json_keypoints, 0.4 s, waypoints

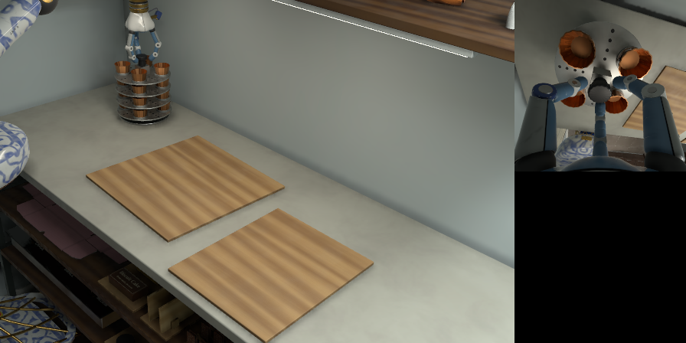R 676 63 211, 0 0 -100, -29 -96 0, 44, tips 0 -30 146, 26 15 146, -26 15 146. Base. Camera -442 -1551 917, 62 60 -50, 71 -71 4
{"arm": {"points": [676.1, 62.8, 331.4, 685.3, 93.0, 211.3, 666.8, 32.0, 211.4], "thumb": [0.0, -29.8, 146.0], "index": [25.9, 14.8, 146.0], "middle": [-25.9, 14.9, 146.2]}, "base": [0.0, 0.0, 0.000]}

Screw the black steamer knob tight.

{"arm": {"points": [676.0, 63.2, 331.3, 656.4, 89.7, 211.3, 694.9, 36.2, 211.3], "thumb": [0.0, -30.5, 146.0], "index": [27.1, 15.4, 146.0], "middle": [-26.7, 15.3, 146.2]}, "base": [0.0, 0.5, 0.000]}
